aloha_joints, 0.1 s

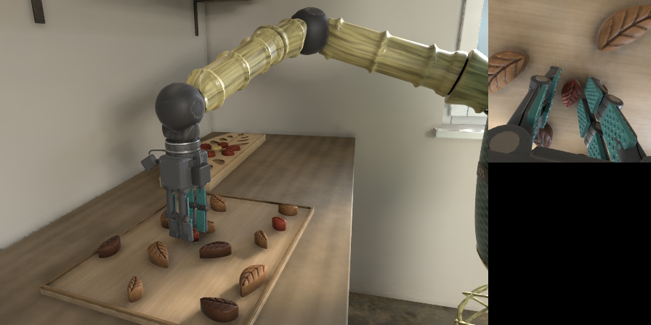R joints 110 8 66 87 112 72 88, 745 162 40, 0 0 -100, -28 -96 0, 33. Torso joints 479. Base. Camera 465 766 362, 25 -92 -29, -97 -26 -2
[1.919, 0.141, 1.157, 1.517, 1.951, 1.251, 1.529, 0.30, 0.479, 0.000, 0.000, 0.000]

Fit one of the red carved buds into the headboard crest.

[1.919, 0.139, 1.150, 1.517, 1.953, 1.243, 1.528, 0.13, 0.478, 0.000, 0.000, 0.000]
